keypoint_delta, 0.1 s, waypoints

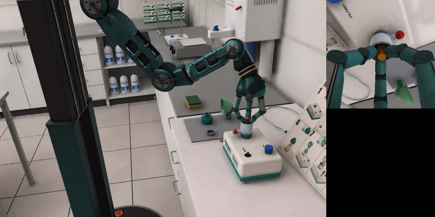R 258 519 892, -2 100 1, -67 -2 74, 16, tips 0 -16 151, 15 9 152, -13 7 152. Base. Camera 682, -3 46 89, 100 7 0

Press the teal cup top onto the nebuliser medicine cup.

R499489501527500472475499530t500478501i519511501m480511500 B501500500
